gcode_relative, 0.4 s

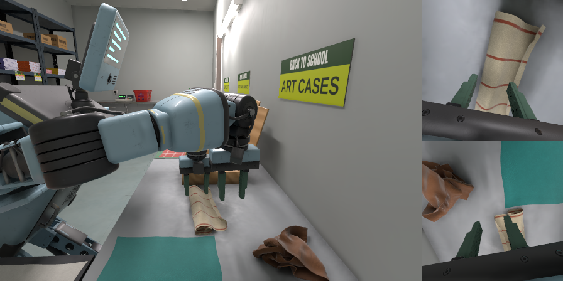R 612 -259 143, 0 6 -100, -99 -12 -1, 40. L 525 -72 59, 0 0 -100, 99 14 0, 54. Base. Camera 524 -751 398, 7 97 -23, 100 -6 2

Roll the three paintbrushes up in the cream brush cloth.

T2 G91 G1 X-0.5 Y-2.1 Z-22.4 A0.4 B-0.3 C0.0 S53.7
